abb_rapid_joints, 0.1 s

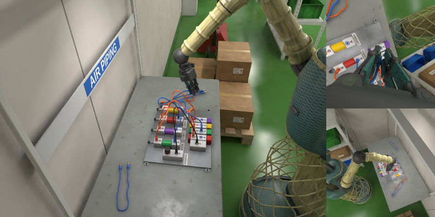R joints 145 2 -7 106 4 -59 -50, 648 -288 243, -33 6 -94, -60 76 26, 13. Torso joints 716. Base. Camera 865 861 1078, -2 -77 -64, -100 6 -4
MoveAbsJ [145.1,2.5,-7.0,105.8,3.5,-59.2,-49.9], vmax, fine, tool0;
g_MoveTo 12.9;
Set_torso [716.1];
Set_base [0.0,0.0,0.0];

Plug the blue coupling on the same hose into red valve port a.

MoveAbsJ [148.5,-0.1,-3.3,111.9,8.0,-52.4,-45.6], vmax, fine, tool0;
g_MoveTo 0.1;
Set_base [-0.1,0.0,0.0];
